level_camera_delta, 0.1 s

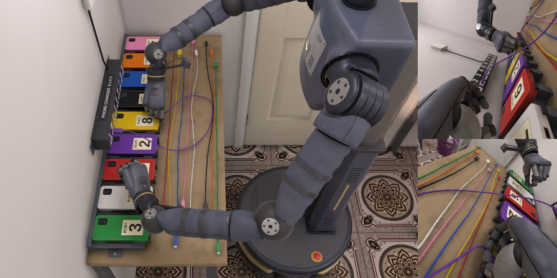R -162 1121 893, 0 100 0, -5 0 -100, 0, tips 17 38 107, 19 52 108, 7 43 69, -10 41 61, -21 40 55. L -245 1064 617, -63 64 44, -5 53 -85, 1, tips 17 -35 106, 18 -58 108, 6 -43 74, -10 -40 66, -21 -39 59. Base. Camera 1144, 0 82 58, 100 0 0

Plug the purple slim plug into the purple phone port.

R500499501t500504498i500498498m500500500r500500500l500500500 L500500500500500500499t500500500i500500500m500500500r500500500l500500500 B500500500
